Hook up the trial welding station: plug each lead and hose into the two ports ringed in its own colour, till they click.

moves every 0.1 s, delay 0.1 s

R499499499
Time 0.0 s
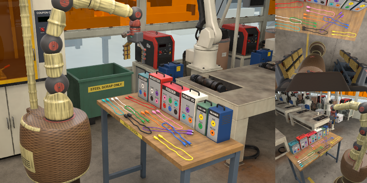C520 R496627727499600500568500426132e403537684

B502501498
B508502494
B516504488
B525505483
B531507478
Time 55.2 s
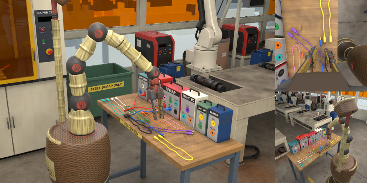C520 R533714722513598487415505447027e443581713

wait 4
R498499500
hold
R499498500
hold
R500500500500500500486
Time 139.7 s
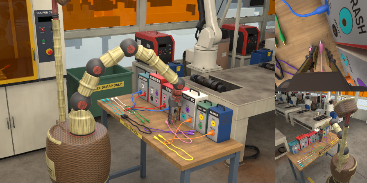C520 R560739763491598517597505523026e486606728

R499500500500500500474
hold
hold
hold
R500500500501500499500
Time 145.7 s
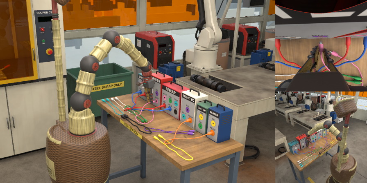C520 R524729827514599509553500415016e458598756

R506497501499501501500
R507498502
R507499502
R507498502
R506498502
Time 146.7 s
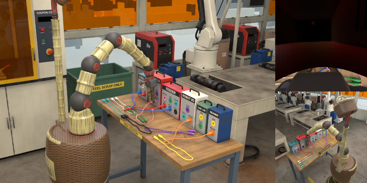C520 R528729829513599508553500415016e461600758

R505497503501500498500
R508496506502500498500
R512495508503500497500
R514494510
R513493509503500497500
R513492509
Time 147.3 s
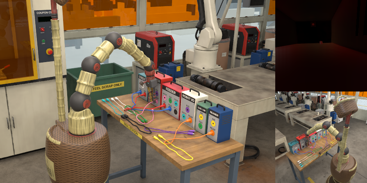C520 R530729830513599508553500415016e463601759

hold
hold
R504496503502501497500
R497499497501501499513
R495500496
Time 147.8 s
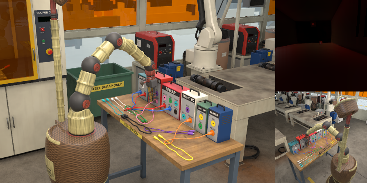C520 R530729830512599508553500415016e463602760

R495500495500500499500
hold
hold
hold
hold
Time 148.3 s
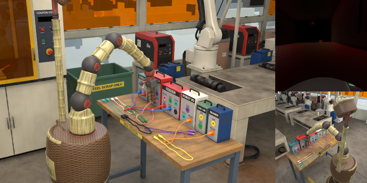C520 R529729829513599507553499415029e461600759

hold
R495479494500498501500
R490461488500495501500
R491460484501489500500
R494476482500483501500
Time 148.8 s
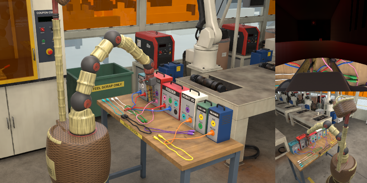C520 R527722827512599508555500417029e458596755

R499489484499481502500
R502493486498480502500
R501496485498480502500
R501496484499480501500
R501496483499481501500
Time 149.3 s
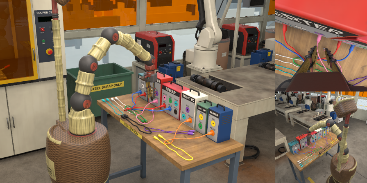C520 R526716819507599510579501439029e457592748

R501496484499481501500
R502497485499481501500
R502498485498480501500
R502498485498480500500
R502497486498481500500
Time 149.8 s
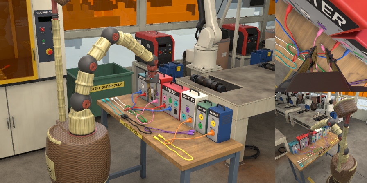C520 R527715812501600509595502470029e458591745

R501497486499483500500
R501498487499486501500
R500498491499490500500
R500498494499493500500
hold
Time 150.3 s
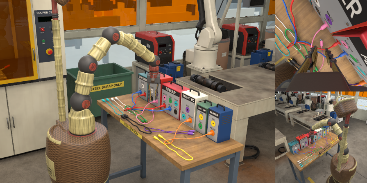C520 R527714806498600507600502497029e459591743

R500499498
hold
hold
hold
R500515506499500500497
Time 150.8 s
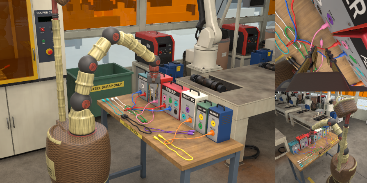C520 R528714806498600507600502500029e459591743

R500532514498499500500
R500542518497499500500
R501538516
R500530508499500500500
R499522501
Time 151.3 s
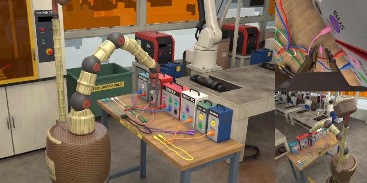C520 R528731813498600503600502501026e465599752

R499517498
R499515497501500499500
R500510493
R500503488
R500498484
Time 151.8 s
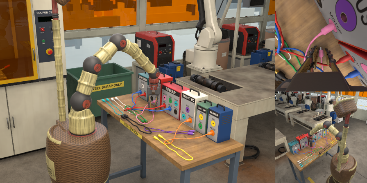C520 R528739811498600503600502501026e468603755

R499497484
R500498490
hold
hold
hold
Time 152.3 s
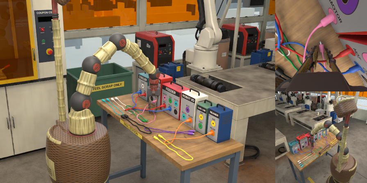C520 R528739807498600503600502501026e468602752

R499498498
hold
hold
hold
R501501498502494500500
R503502498504488500474
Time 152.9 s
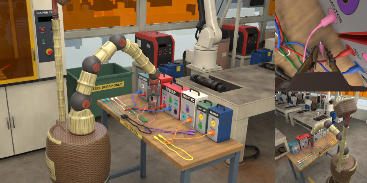C520 R528739807498600503600502501026e468602752

R503501498504490500500
R502500498502496500500
hold
hold
hold
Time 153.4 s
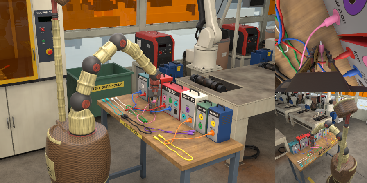C520 R529740807497600507599502512017e469602751

hold
hold
hold
hold
R500498498
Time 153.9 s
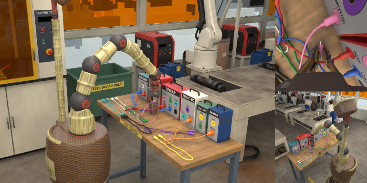C520 R529740807497600507599502512016e469602751

R500488498
R500476497
R500466496
R500468496
R500479497
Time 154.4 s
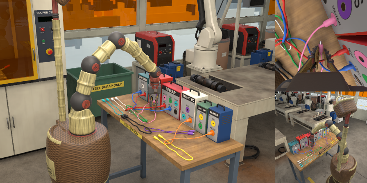C520 R529731806498600507599501512016e465597747

R499491498
hold
hold
R499497498
R499496498500501500500
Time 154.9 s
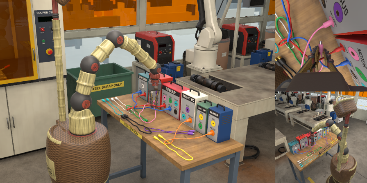C520 R529728806498600507599501512016e464596747

R499495497500504500500
R499493496500507500500
R499491496499510501500
R499488496499513500500
R498487495499517500500
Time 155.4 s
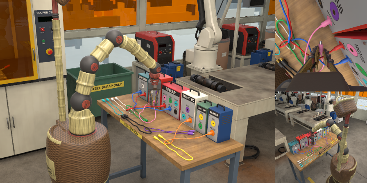C520 R529726805498600507600501504016e463595746

R498485494500519500500
R497485493500519500500
R498484493499519500500
R497484493499520501500
R498484493499520501500
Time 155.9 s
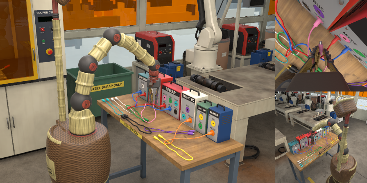C520 R529721803501600508596501473016e459592743

R498484493499519500500
R498484494499519500500
R499484494499519501500
R500485494499519501500
R500486494499519501500
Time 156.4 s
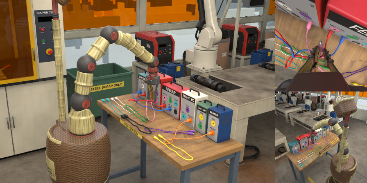C520 R528715801504600507582501443016e456589740

R501488496499519500500
R504492498499518500500
R508497500499515500500
R511500502499512501500
R513502504499509501500
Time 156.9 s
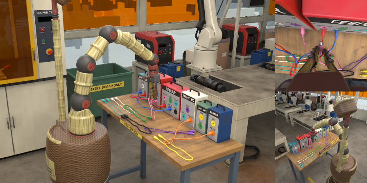C520 R530711801505600504560500420016e456589740

R514504506500506500500
R512505506
R510502505
R507500503
R504499502
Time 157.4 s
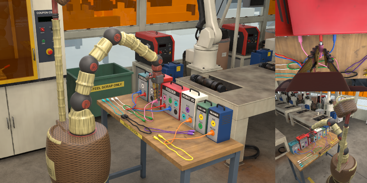C520 R536714804505600503552500415016e461592744

R502499500
hold
hold
hold
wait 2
R485491485500498500500
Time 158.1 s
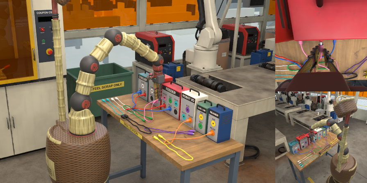C520 R538714805505600503553500415016e462593744

R474486472500495500500
R478491462500490500500
R493503461499485501500
R505514463498482502500
R509515464498481502500
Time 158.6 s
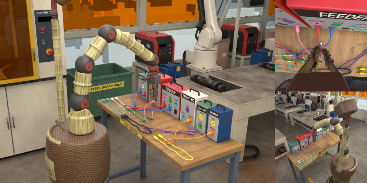C520 R530712792505600504563500423016e455587736

R508513464498481501500
R506511462498481500500
R505512463498481499500
R506514465499482500500
R506514469499484500500
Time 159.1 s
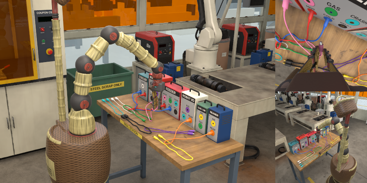C520 R534719774502600503585500448016e458588730

R506512474499486500500
R504508481498490500500
R502505488498494500500
R500509494499497499500
R500515497
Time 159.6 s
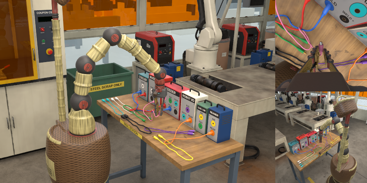C520 R537726763500600503594500467016e462590728

R499519498
R500519499
R500519499
R499518499501500500534
R499511499
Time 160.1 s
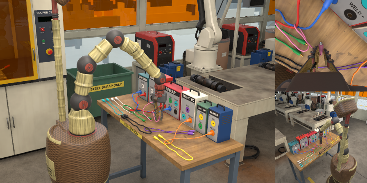C520 R537735762501600502595500468016e466593729

R499503499500500500500
hold
hold
hold
hold
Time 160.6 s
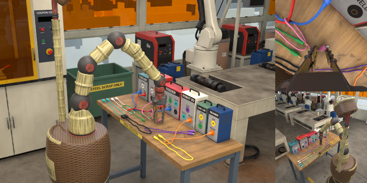C520 R537738762501600503595500468035e468594730

hold
R500496499
R499482499
R499467498
R499458498
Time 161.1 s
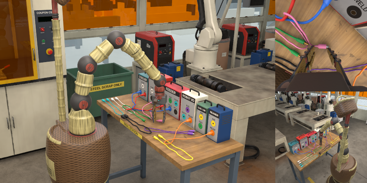C520 R537736762501600503595500468050e467594729

R498458498
R499459498
R500461498
R499475498
R499489499
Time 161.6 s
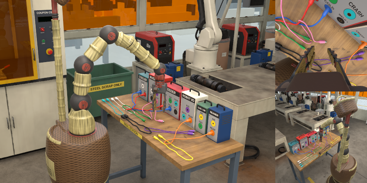C520 R537716762501600503595500468050e456586725

hold
R500499500
R500499500500501500500
R499498500500508500500
R499499501501515500497
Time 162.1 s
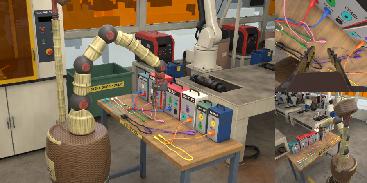C520 R537713762501600503595500467050e456585724

R499499501501518500500
R498499501501519500495
R498499502501519500500
R498499502501519500500
R499499502500519500500
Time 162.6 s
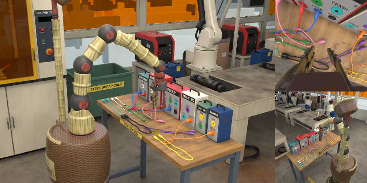C520 R536713763502600504580501441050e455585725

R499499501500519500500
R499499501501519499500
R498499501501519499495
R498499501501519500500
R499499502500519500497
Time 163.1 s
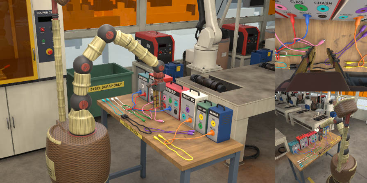C520 R536714764504600503556501417042e454585725

R500499502500519500500
R499499502501519499500
R498499501501519499500
R498499501501519500496
R499498501501519500500
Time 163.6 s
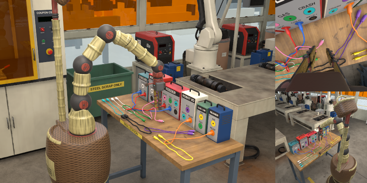C520 R536714765505600502525501403039e454585726

R499499502500519500500
R498499501500519499500
R499499501500519499497
R499499501501519499500
R499499502501519500500
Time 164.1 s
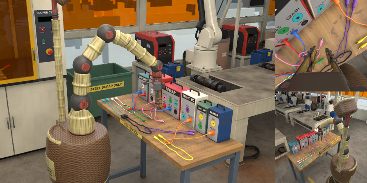C520 R535714766507600501491501400032e453585726

R499499501500517500500
R499498501500514500500
R499499500500510500500
R499499499500506500500
R499499499
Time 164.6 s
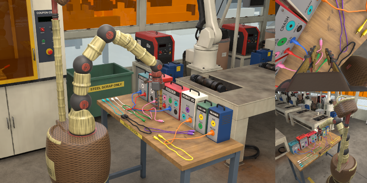C520 R535714768507600499464501407032e454586727

Re504497502
hold
hold
hold
hold
